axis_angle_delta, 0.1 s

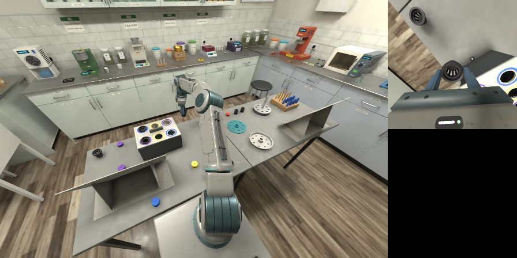R 730 -142 1045, 0 -1 -100, -87 50 -1, 54. Base. Camera -3 115 1623, 64 -30 -71, -42 -91 0

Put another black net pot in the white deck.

position: -0.5 5.2 1.8; rotation: 0.62 0.78 -0.07 0.2; gripper: 4.8
base: 0.0 0.0 0.0
